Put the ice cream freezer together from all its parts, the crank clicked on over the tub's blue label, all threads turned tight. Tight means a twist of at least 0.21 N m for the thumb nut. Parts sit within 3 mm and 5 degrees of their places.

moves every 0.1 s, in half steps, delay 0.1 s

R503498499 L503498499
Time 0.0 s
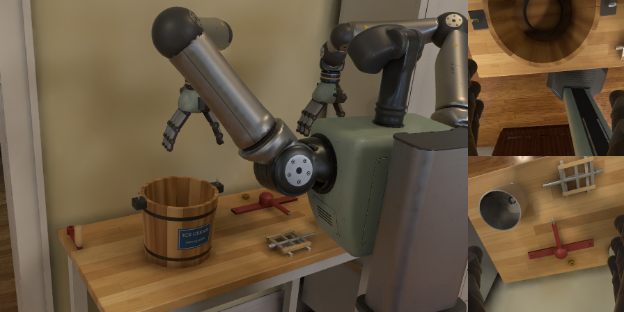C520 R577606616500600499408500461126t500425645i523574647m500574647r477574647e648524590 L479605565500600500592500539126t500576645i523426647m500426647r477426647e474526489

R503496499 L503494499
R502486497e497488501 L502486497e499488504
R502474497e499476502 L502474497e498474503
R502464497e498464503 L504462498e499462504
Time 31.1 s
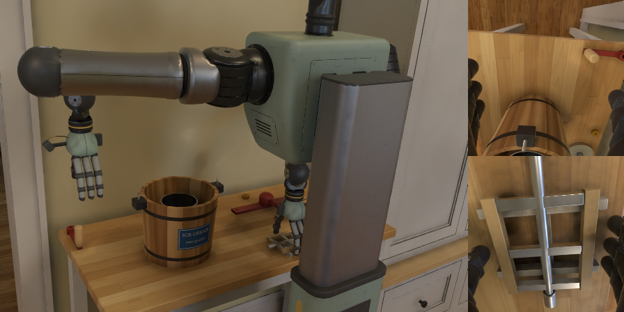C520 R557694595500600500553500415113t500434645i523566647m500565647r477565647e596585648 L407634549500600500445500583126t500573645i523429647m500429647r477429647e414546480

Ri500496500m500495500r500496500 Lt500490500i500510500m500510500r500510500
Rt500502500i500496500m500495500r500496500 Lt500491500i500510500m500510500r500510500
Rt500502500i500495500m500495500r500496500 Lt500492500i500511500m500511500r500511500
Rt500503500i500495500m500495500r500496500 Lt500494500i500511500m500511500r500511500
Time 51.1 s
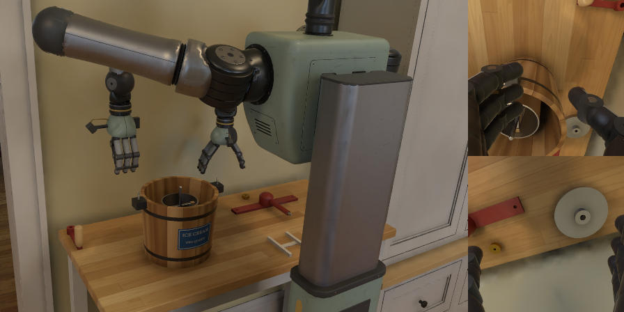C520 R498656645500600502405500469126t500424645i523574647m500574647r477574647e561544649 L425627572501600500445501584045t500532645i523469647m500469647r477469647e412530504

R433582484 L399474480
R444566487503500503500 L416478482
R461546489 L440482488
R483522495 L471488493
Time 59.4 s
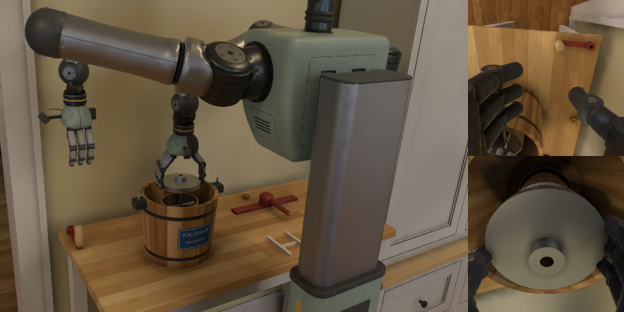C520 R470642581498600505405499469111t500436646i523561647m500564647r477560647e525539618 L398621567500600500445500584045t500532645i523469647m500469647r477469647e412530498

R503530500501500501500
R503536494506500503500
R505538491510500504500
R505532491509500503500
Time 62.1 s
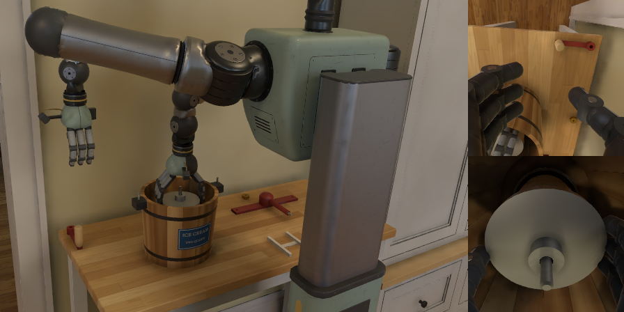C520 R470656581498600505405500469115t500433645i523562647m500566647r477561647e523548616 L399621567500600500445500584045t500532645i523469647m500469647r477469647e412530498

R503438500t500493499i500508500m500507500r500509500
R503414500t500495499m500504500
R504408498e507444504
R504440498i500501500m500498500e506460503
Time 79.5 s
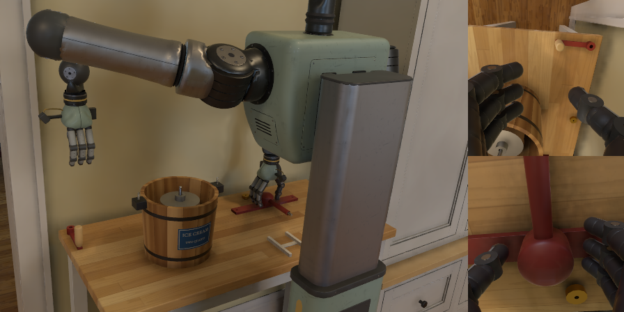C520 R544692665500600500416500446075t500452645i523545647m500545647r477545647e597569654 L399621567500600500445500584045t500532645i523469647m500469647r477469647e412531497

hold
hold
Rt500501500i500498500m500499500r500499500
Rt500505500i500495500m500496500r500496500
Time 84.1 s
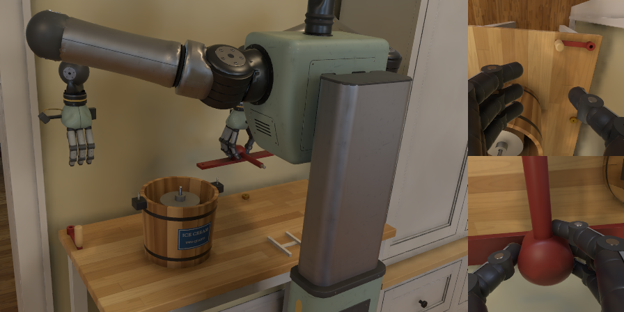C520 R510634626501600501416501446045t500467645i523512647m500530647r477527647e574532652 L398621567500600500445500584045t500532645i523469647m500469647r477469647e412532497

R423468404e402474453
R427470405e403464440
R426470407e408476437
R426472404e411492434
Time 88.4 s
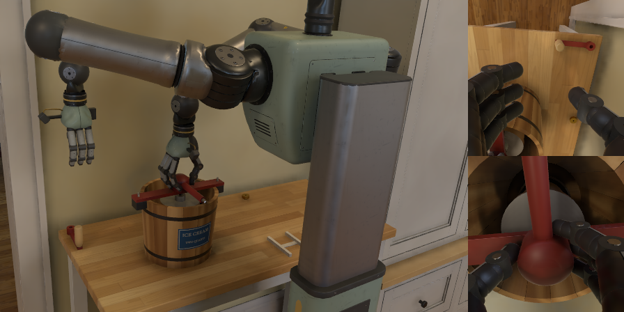C520 R470642579498600501416499446050t500465645i523514647m500532647r477529647e525537618 L399621567500600500445500584045t500532645i523469647m500469647r477469647e412531498

R504428498t500489500i500518499m500510500r500511500e510454501
R506420500t500493500i500517499m500507500e510446495
R504446501t500497500i500515500m500503500e507470498
R503480500t500501500i500510500m500499500e500494497
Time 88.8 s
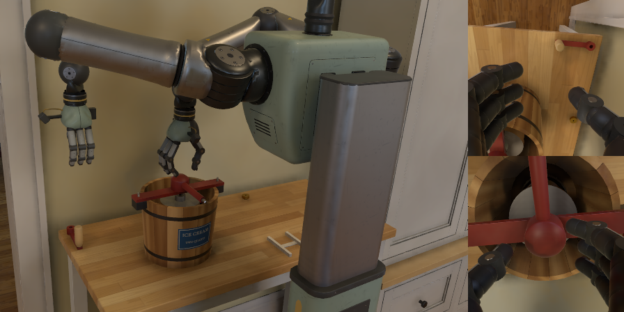C520 R470628579498600501416499446068t500456645i523530647m500541647r477539647e527528618 L399621567500600500445500584045t500532645i523469647m500469647r477469647e412531498

Rm500499500
Rt500502500
Rt500502500
hold
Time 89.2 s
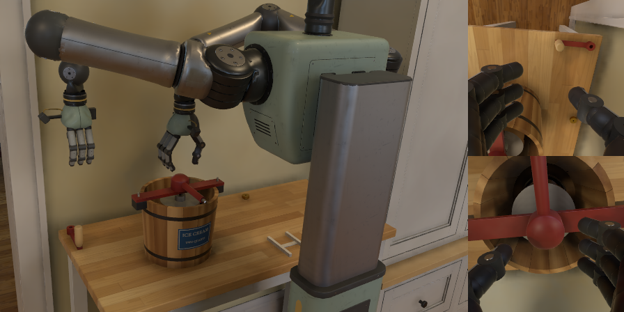C520 R470626579498600501416499446067t500456645i523540647m500541647r477541647e527527618 L398621567500600500445500584045t500532645i523469647m500469647r477469647e412531498

R509486503500498500500t500503500i500496500m500497500r500497500 L512500511500492500500
R513466515500494500500t500506500i500495500m500493500r500495500 L527508530501478499500
R527472541501492501500t500505500i500495500m500495500 L543518554504462498500
R547502576501490501500t500505500i500495500m500495500r500495500 L558528576504446498500
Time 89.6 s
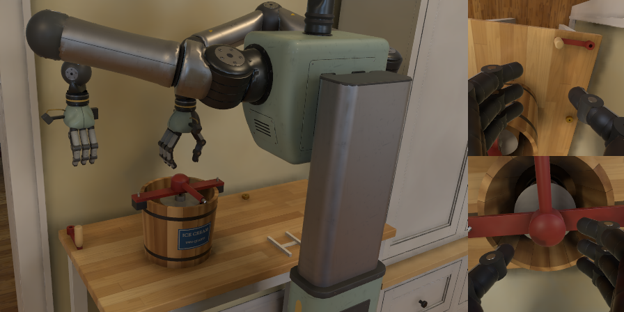C520 R471623580498600501417499445062t500459645i523537647m500538647r477539647e529525620 L401622570501600501439500579045t500532645i523469647m500469647r477469647e412531500

R559532598501486501500t500505500i500495500m500495500r500495500 L567530589506436497500e502506578
R560548602500486500500t500505500r500495500 L569532594506436497500
R559556595501486499500t500503500i500499500m500498500r500498500e554518553 L568532588507436498500
R556560590503486500500t500509498i500495499m500495499r500495499e554518548 L568532585510434498500
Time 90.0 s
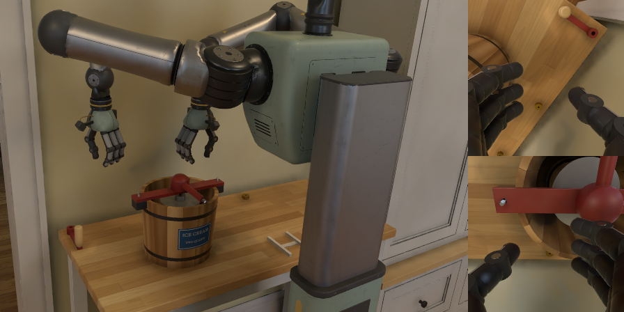C520 R482628599497600501422499437050t500465645i523532647m500533647r477533647e541526633 L413629588502600504411500546045t500532645i523469647m500469647r477469647e412533516

R553558587501486501500t500501500i500499500m500499500r500499500 L564530584508434500500
R556562590501486501500t500501500 L567530587508434500500
R557564594501486501500m500501500 L570530589508434500500
R554562594501486501500t500499500 L570530589509436503500
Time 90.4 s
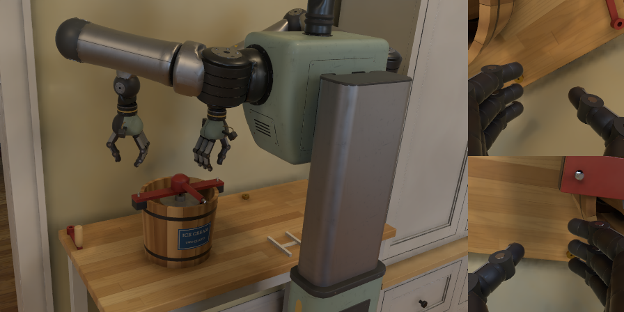C520 R493642619497600502430499429044t500468645i523530647m500530647r477531647e554532643 L427636607500600509400500498045t500532645i523469647m500469647r477469647e415538534

R554562591501488501500e549526526 L567536587509436503500e546532600
R556560590501488501500 L565544582509436503500
R554560591501486501500 L556560571507438504500
R553560590503486503500e553550522 L543578554504448504500
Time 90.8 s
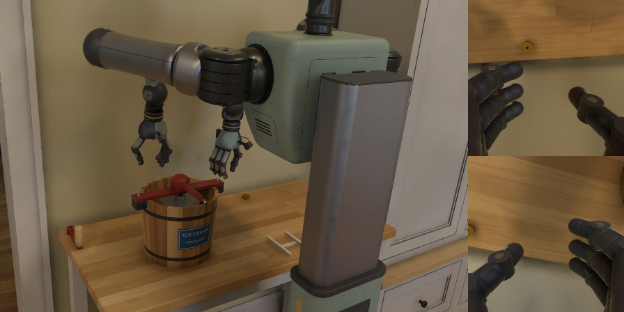C520 R505656639497600502437499422045t500468645i523531647m500531647r477531647e566538650 L442645627493599512413500451045t500532645i523469647m500469647r477469647e425546554

R553562590503486503500 L530586533506462503500
R553560587501486501500e559578516 L513574512
R553560587503486500500e554574509 L501564499
R557562588503488500500 L498560496500500500500
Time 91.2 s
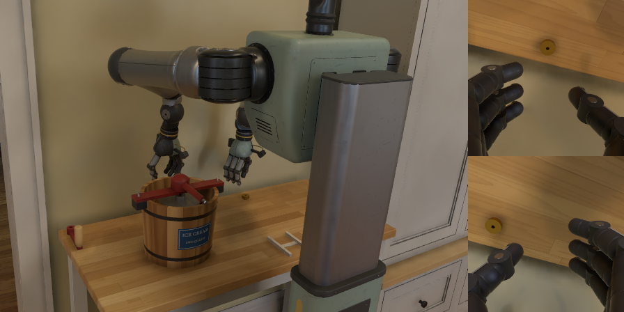C520 R517669659495600502446499416046t500467645i523531647m500531647r477531647e578550654 L448662636488599512430500429045t500532645i523469647m500469647r477469647e435558565

R545552580501488501500 L499556499
R539544564501490501500e514544497 L498556496
R524528542501494501500 L500548497
L501538496
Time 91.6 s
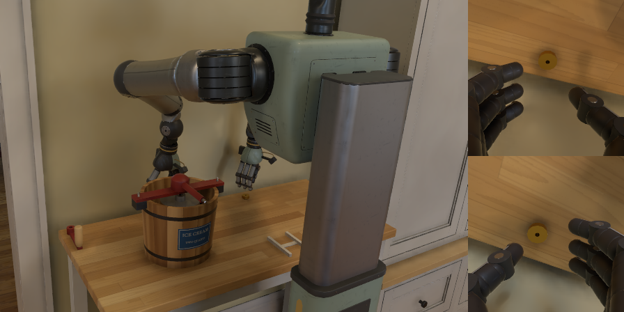C520 R527682676495600502454499411046t500467645i523531647m500531647r477531647e584560655 L448675636488599512430500429045t500532645i523469647m500469647r477469647e438566566

R500498500 L501524496
R500496497503500500500
L500500497
hold
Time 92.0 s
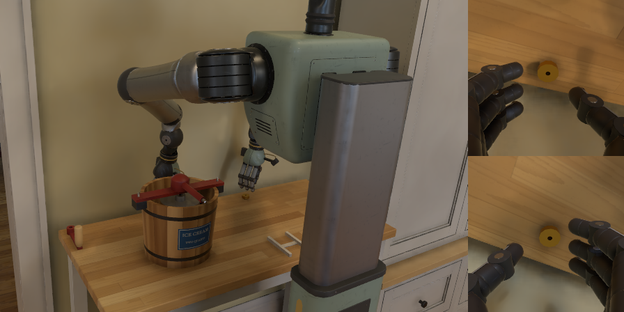C520 R529683679495600503455500411046t500467645i523531647m500531647r477531647e585562654 L448681635488599512430500429045t500532645i523469647m500469647r477469647e440570567

R500498497
hold
hold
R498496496 L498496496
R497496494
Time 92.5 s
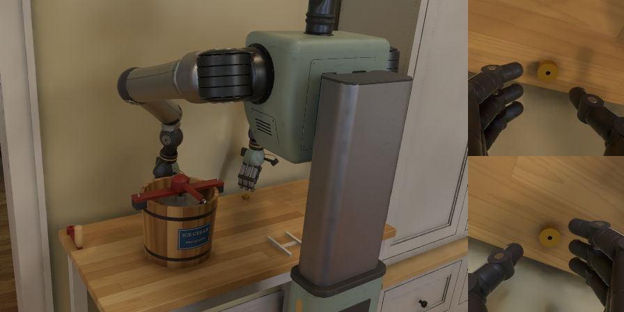C520 R529683679495600503455500411046t500467645i523531647m500531647r477531647e585562654 L448681636488599512430500429045t500532645i523469647m500469647r477469647e440570567

R498498496
hold
hold
R492518503 L494520500
R482538508 L489542503
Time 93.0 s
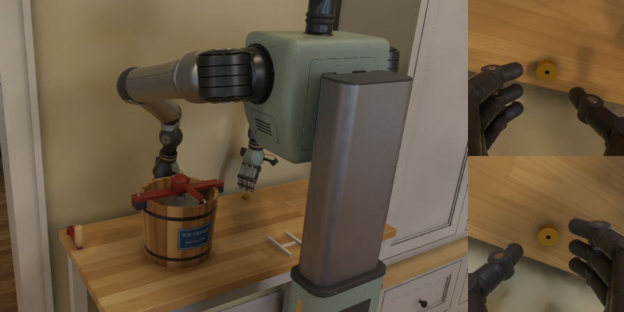C520 R528683679495600503455500411046t500467645i523531647m500531647r477531647e584562654 L448681635488599512430500429045t500532645i523469647m500469647r477469647e439570567

R483548506 L489550503
R489544503 L492546500
R496532499 L499534499
R501520499 L500522497
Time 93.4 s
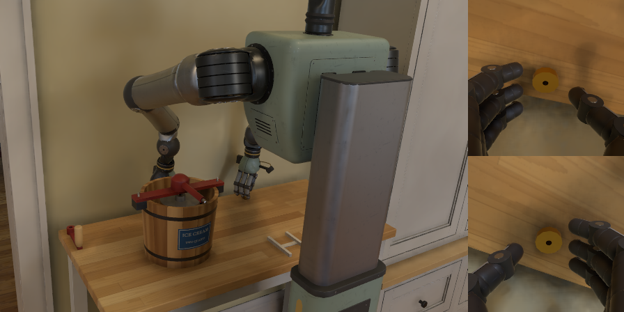C520 R525693680495600502455500411046t500467645i523531647m500531647r477531647e578569652 L445691637488599512430500429045t500532645i523469647m500469647r477469647e444576568

R503510497 L503510497
R500502497
hold
hold
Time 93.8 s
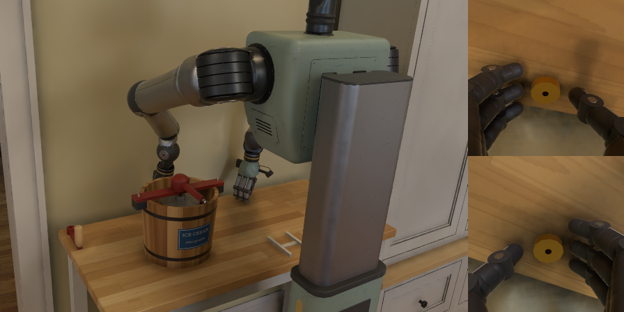C520 R525696680495600503455500411046t500467645i523530646m500531647r477531647e576572651 L445694637488599512430500429045t500532645i523469646m500469647r477469647e446579569

Rt500501500i500499501m500498500r500498500 L500502497t500498500i500501500m500502500r500502500
Rt500505500i500495500m500495500r500494499 Lt500494500i500505500m500505500r500506500
Rt500508500i500492500m500492500r500491500 Lt500491500i500508501m500508500r500509500
R501500501500498500500t500511500i500489500m500490500r500489500 L500500497t500489500i500511501m500510500r500511500
R503494500500492500500t500506500i500496500m500496500r500497500 L498488496t500495500i500512500m500510500r500506500e499488504
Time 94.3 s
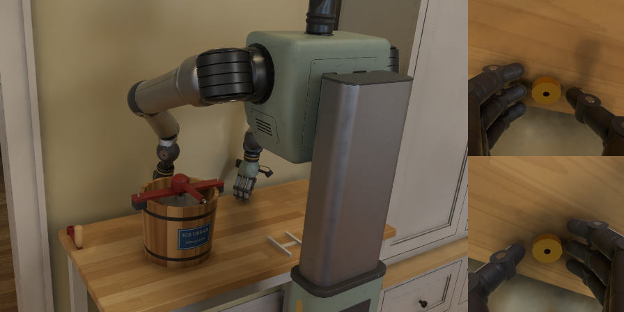C520 R525696680495600502455500411038t500471645i523528646m500527647r477526646e576572651 L445694637488599512430500429037t500528645i523471646m500473647r477474647e446579569

R501484496501482501500t500506498i500498499m500497499r500498499 L497472494t500494500i500506500m500505500r500506500e490478502
R497470489501468501500t500515495i500493498m500491498r500492498e507482507 L499446499t500499500i500505500m500499500e481466496
R496460480501456499500t500523490i500488496m500487496r500487496e507476507 L501422496t500494498i500502499m500503499r500503499e474454495
R492456468501444499500t500521491i500488497m500488496r500488496 L500402494t500486495i500507498m500509497r500506498e470442494
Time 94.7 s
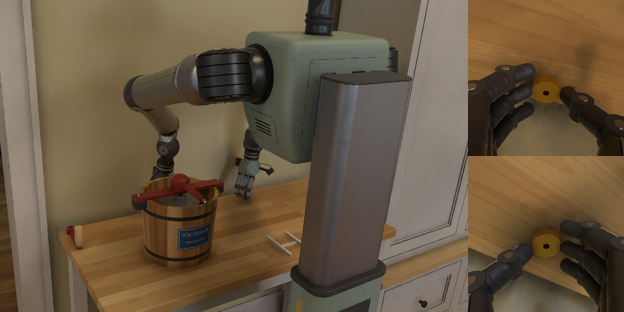C520 R524693680494600502467499406022t500480643i523521646m500520646r477520646e578569652 L445689637488599512430500429027t500523646i523481647m500478647r477482647e443574568

R489454459500436500500t500515494i500490498m500491497r500491497e505468507 L500390492500498500500t500480491i500509496m500514495r500509496e467438486
R487454455500430500500t500487507i500506503m500506503r500506503e502468507 L498386479500488500500t500484493i500507497r500506497e467438480
R492468468500450500500t500486508i500507504r500508504 L498422476500486500500t500487495i500504499m500517495r500504499
R497486486t500486507m500505503 L498470487t500491497i500501500r500501500
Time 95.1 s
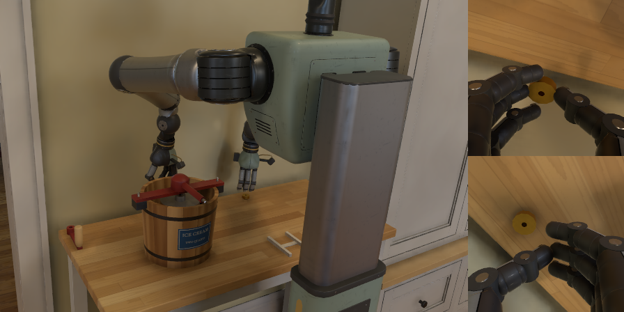C520 R522684672494600499514500401000t500496638i523510644m500512644r477509643e580562654 L445666634487598512432500426023t500516643i523489644m500475647r477490644e434560564

Lt500492498
hold
Lt500492498i500499501m500517495r500499501
Lt500492498m500514496
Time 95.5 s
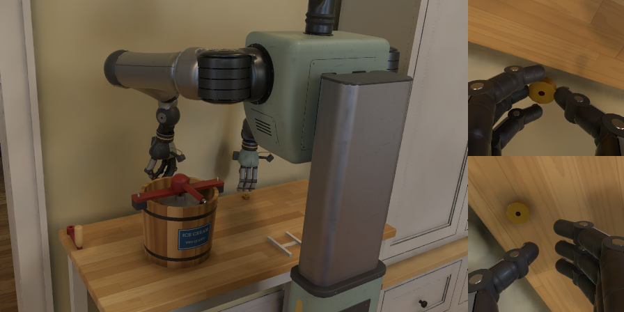C520 R522682671494600498522500402016t500483645i523517647m500517647r477516646e580560654 L445663633487598512435500424024t500517644i523490644m500476648r477491644e433559563

Rt500497500i500501500m500501500r500502500 L501494496t500494498i500498501m500512497r500498501
R503498503501506499500t500494500i500505500m500505500r500505500 L500486497
R505500510501514499500t500491500i500508500m500508500r500508500 L500474497t500496499i500498501m500511497r500498501
R506502514500520497500t500489500i500511500m500510500r500510500 L500458494
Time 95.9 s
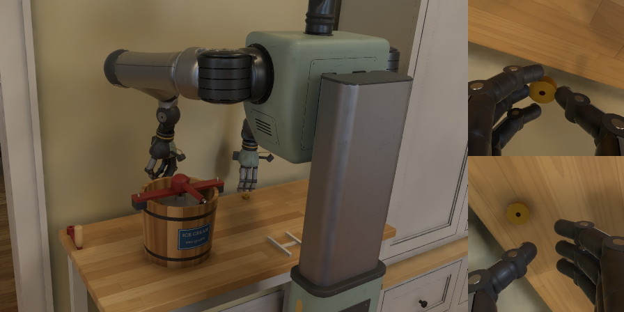C520 R522682671494600499520500402020t500481645i523518647m500518647r477518646e579560654 L445662633487598512435500424024t500518644i523489645m500476648r477489645e432558563

R508502518500526497500t500489500i500510500m500510500r500510500 L497442486t500497499i500498500
R506500520500528497500i500507500 L490434466500494500500i500498500r500498500
R508500518501526496500r500504500 L484434447500488500500t500497499m500510497
R508502518501526496500e486510495 L478442433501474499500m500512497e464458450
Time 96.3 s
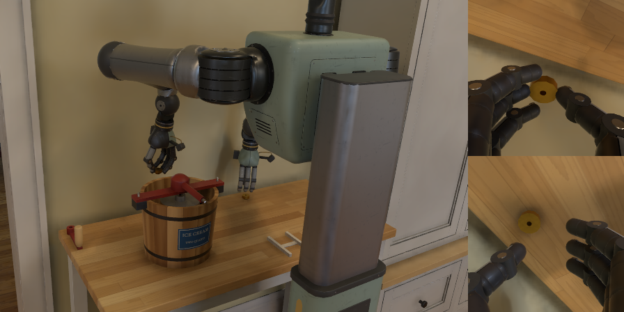C520 R523683675496600499502499400042t500469645i523529647m500529647r477529646e579562653 L444651630487598511436500423025t500519645i523487645m500477647r477487645e428552559

R506502517500526497500e480514495 L474454422503460497500t500494498r500501500e473444450
R506500517500524497500e484514494 L471464413503452497500t500493498i500501500e472448444
R506502511500518497500 L474470413503450497500e474456443
R503512506 L477474413501452499500t500492498e477470443
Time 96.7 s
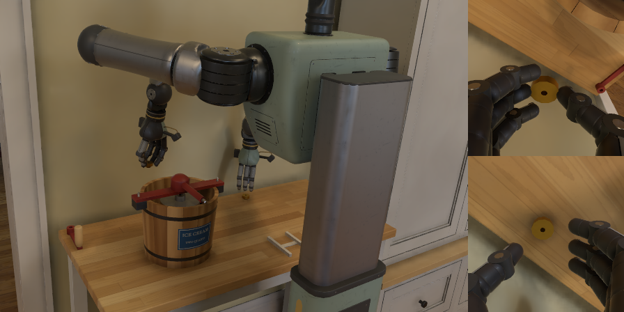C520 R525684679499600500483500401045t500467645i523531647m500531647r477530646e577564653 L438640614486598510459503409025t500520645i523486645m500478647r477487645e420541546

R503522500 L478472412501452499500e478476439
R501532499 L484476409503452497500e482472437
R501536499 L494480407504452498500t500494498m500510497e485476437
R503534497 L504484408503452500500t500495498i500499500r500499500e486490441
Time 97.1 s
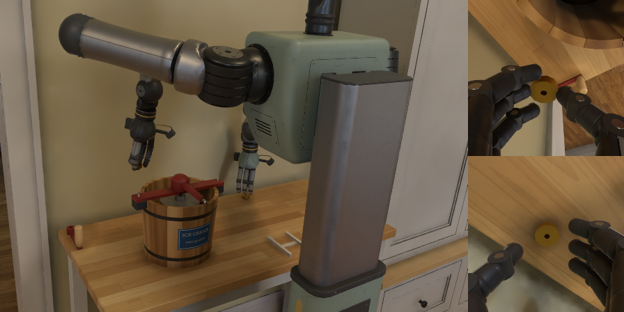C520 R525689680500600500480500402046t500467645i523531647m500531647r477530646e575568651 L434635594485599506494505400024t500520645i523487645m500477648r477488645e415534531

R501530499 L511486406503452500500t500496498m500509497e488498440
R501522499 L518490410503454500500t500496499e492486447
R501514499 L524494416503454500500m500511497e497486459
L523494428503462500500t500493498i500501500r500501500e499496466
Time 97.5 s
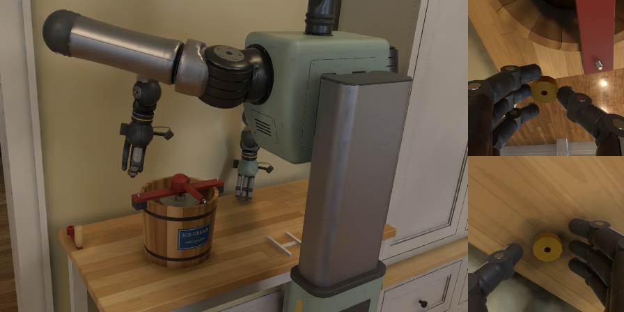C520 R525695680500600500480500402046t500467645i523531647m500531647r477530646e572573649 L436632574484599503530508405025t500520645i523486645m500478647r477487645e412532516

L518496446500472500500m500511497
L512498470500484500500
Ri500501500m500501500
hold
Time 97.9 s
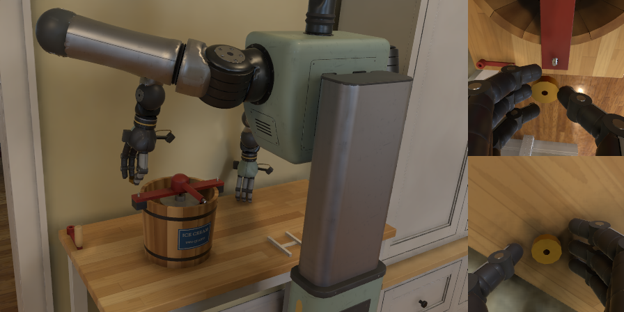C520 R525696680500600500480500402045t500467645i523530647m500530647r477530646e571574649 L440632562483599501550509414025t500521645i523487645m500478647r477488645e412531510

Lt500494498m500509497r500499500
Li500499500
hold
Lm500510497
hold
L504498498t500493498i500501500m500511497
Rm500501500 Lr500501500
hold
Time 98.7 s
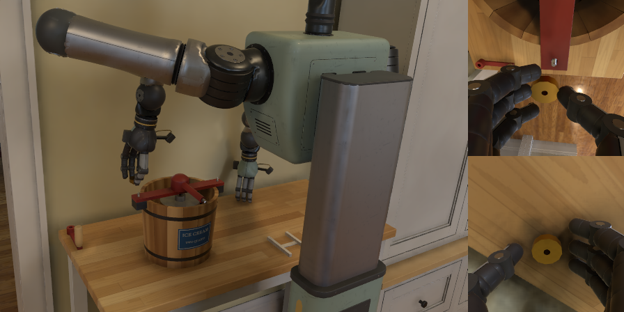C520 R525696680500600500480500402046t500467645i523531646m500531647r477530646e571574649 L440632562483599501550509414025t500521645i523486645m500478647r477487645e412531510

hold
Rt500504500i500497500m500497500r500497500 L511510500494500500500
Rt500507500i500493500m500493500r500493500 L521522501490500499500
Rt500510500i500490500m500490500r500490500 L517522502t500494498i500499500m500510497r500499500
Rt500512500i500488500m500488500r500489500 L507516501497500500500m500509497
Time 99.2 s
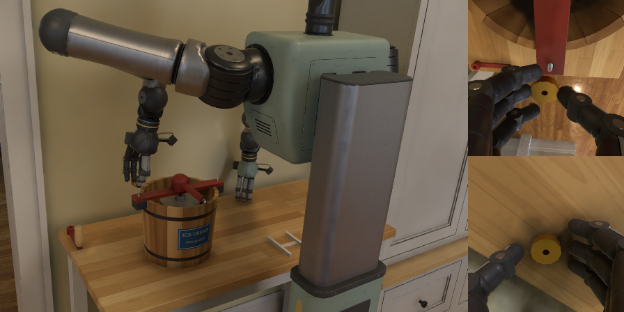C520 R525696680500600500480500402041t500470645i523529646m500529647r477528646e571574649 L442635562484599497550506414025t500520645i523487645m500478647r477488645e412532515

Rt500505499i500498500m500498500r500498500 L503514497
Rt500515495i500493498m500493498r500493498 L503512497m500510497
Rt500523490i500490496m500489496r500490496 L501512499
Rt500523490i500489496m500486496r500489496 L503510500t500493498i500501500m500511497
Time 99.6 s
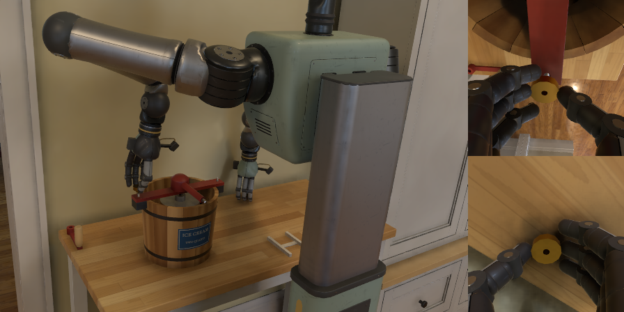C520 R525696680500600500480500402026t500478644i523520646m500522646r477520646e572574649 L442638562484599495550504414025t500520645i523486645m500478647r477487645e412534518

Ri500492498m500482495r500491498 L503506500r500501500
Rt500516493m500479493
R503502497t500513495m500481495r500498500
Rt500512496m500482495
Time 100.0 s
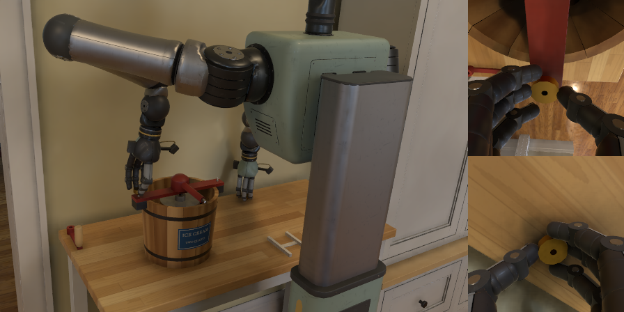C520 R525696680500600500480500402023t500485642i523509643m500525647r477508643e572574649 L442640562484599495550504413024t500520645i523487645m500478647r477487645e412535518

R503500497t500510497i500501501m500483496r500502501 Lt500495499m500508498
R501486493t500509497i500502501m500484496 L503504500t500498499m500503499
R500470489t500508497i500503501m500485496r500503501 L503508500t500501500m500499500r500499500
R493452475t500507498i500502501m500484496r500502501 Li500499500
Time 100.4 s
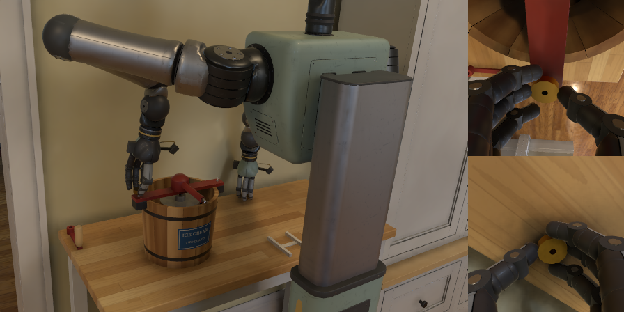C520 R525695680500600500480500402023t500484643i523509643m500526648r477509643e572573649 L442640562484599495550504413025t500521645i523487645m500478647r477488645e412535518

R487440455t500505499i500502501r500502501 L501502499i500498500m500498500r500498500
R481430433m500482495 Lt500501500m500498500r500498500
R477426422500496500500t500505499m500485496 L501500499501498499500t500503500i500496500m500496500r500496500
R479438431499474499500i500502501m500487497r500502501 L500498497501496493500t500507500i500491501m500494500r500490501
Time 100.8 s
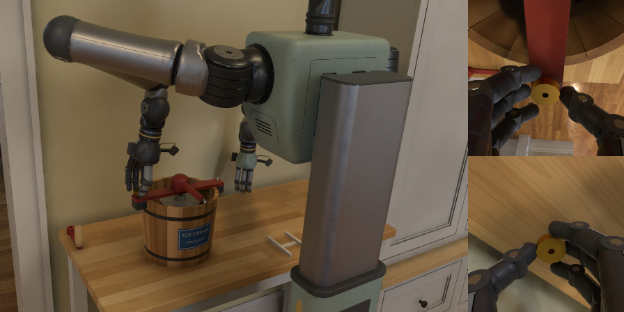C520 R522683671500600500480500402024t500483644i523512644m500524648r477511644e578564653 L442641563484599495550504413028t500523645i523486645m500477647r477486645e412536519

R484454447499448499500t500505498m500488497 L501498496502496489500t500509499i500488501m500494500r500488501
R487464455496434499500t500504499i500502501m500489497r500502501e479462499 L500500497504496487500t500505499m500497499r500490501
R489468459496430499500i500502501m500490497r500502501e474464498 L500500497505494486500m500500499
R490468461499430499500t500503499e473464497 L501498499505490486500i500497500
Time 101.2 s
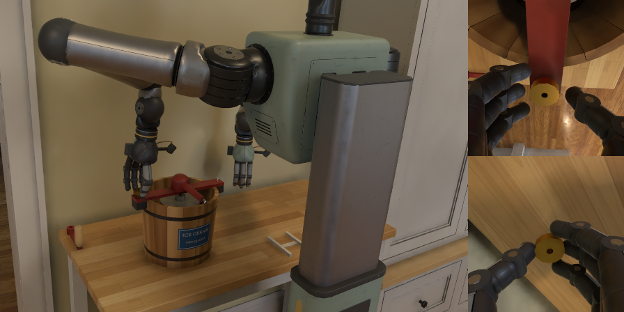C520 R518672658500600499512499401024t500481645i523513645m500523648r477512645e577556654 L442641562491600497553502415041t500530645i523475646m500471647r477475646e411537512

R490468458499428499500i500502500r500502500 L503498497504488487500m500501500
R489468459497430497500t500503499m500491498 L503498497504484493500r500499500
R490470461497430497500 L503500497503482497500
R489468459499430499500t500505498m500489497 L503500500500486500500
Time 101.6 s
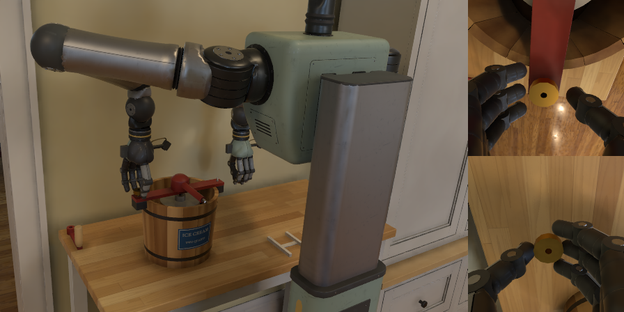C520 R515666649502600498562497421025t500480645i523515646m500522647r477514646e572548653 L442641562500600500560500420040t500530645i523472646m500472646r477473647e411539505

R489468459499430499500t500507498i500499500r500499500 L503498500500490500500
R490470461498430496500
R490468458498430496500e457462479
R490468458500432497500
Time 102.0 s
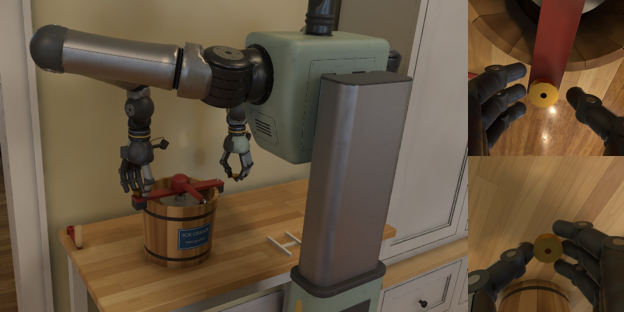C520 R512659641505600498593495464024t500480645i523515646m500522647r477514646e565540650 L442641562500600500566500425040t500530645i523472646m500472647r477472647e411539504

R490468458500430497500m500490497
R490470458500428497500
R489468459500430497500t500506498m500491497
R489470459500432497500
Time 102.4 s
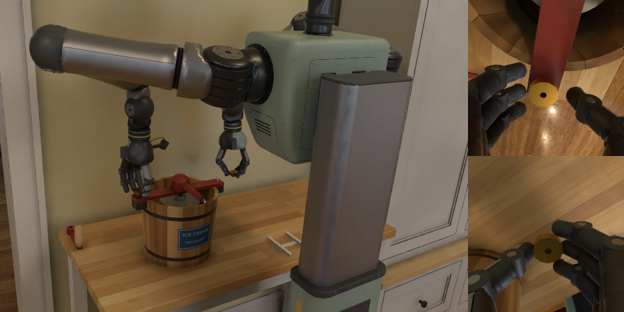C520 R509652632508600502598492517024t500480645i523515645m500522647r477514645e558532646 L442641562500600500566500425040t500530645i523472646m500472647r477472647e411539504

R490468458501428499500t500505498r500501500
R490468458501428499500i500501500m500490497e468460467
R490470458503432497500e468458464
R490470458503432497500t500507498i500499500m500489497r500499500
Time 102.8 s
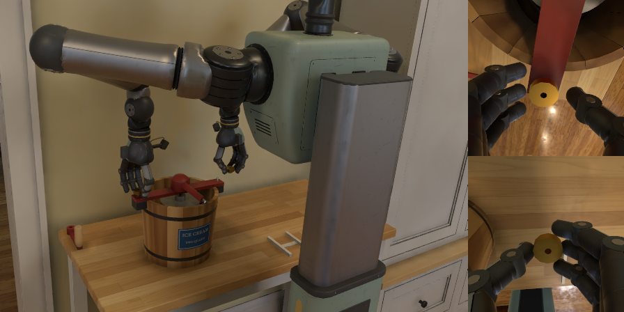C520 R506646623507600506576490565025t500480645i523515646m500522647r477514646e551523640 L442641562500600500566500425040t500530645i523472646m500472647r477472647e411539504

R491470456501428499500t500508498
R491470456503428500500t500509497m500488496
R491472459503432500500
R490472458503430500500t500507498m500490497
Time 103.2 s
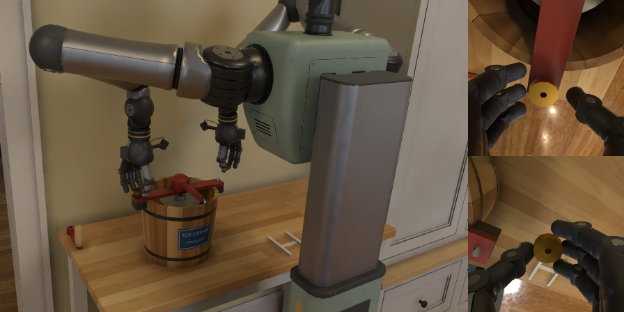C520 R503640614504599511532488594024t500480645i523514645m500522647r477513645e546515632 L442641562500600500566500425040t500530645i523472646m500472647r477472647e411539504

R491474456503430500500
R490476455503430500500t500506498i500501500
R491480456503432500500e487470467
R495494468501442501500m500491497r500501500
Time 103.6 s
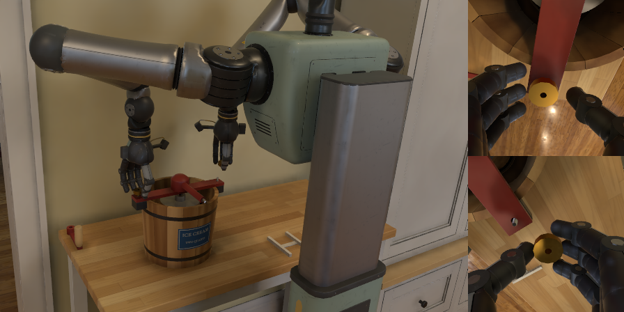C520 R500634605497599514481486597024t500480645i523514645m500522647r477513645e543508626 L442641562500600500566500425040t500530645i523472646m500472647r477472647e411539504

R498508482501458501500t500505498m500490497
R500510494500478500500m500489496
Rt500506498m500489497
R503498500499500501500t500508498i500499500m500489497r500499500
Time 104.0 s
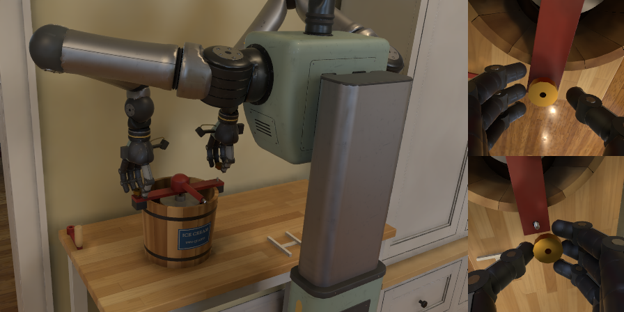C520 R499635600492599513450485585024t500480645i523515646m500522647r477514645e541506622 L442641562500600500566500425040t500530645i523472646m500472647r477472647e411539504

R503498497t500509498m500488497
Rt500509497
Rm500488497
R503498500t500506498m500490497
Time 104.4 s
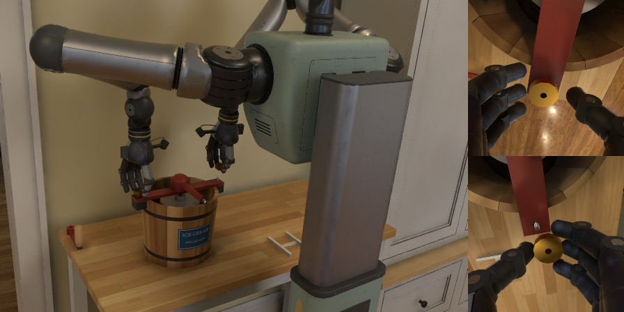C520 R498635600492599512450485585024t500480645i523514645m500522647r477513645e541506622 L442641562500600500566500425040t500530645i523472646m500472647r477472647e411539504

R504498501t500505499i500501500r500501500
R507498504t500504499m500491497
hold
Ri500501500
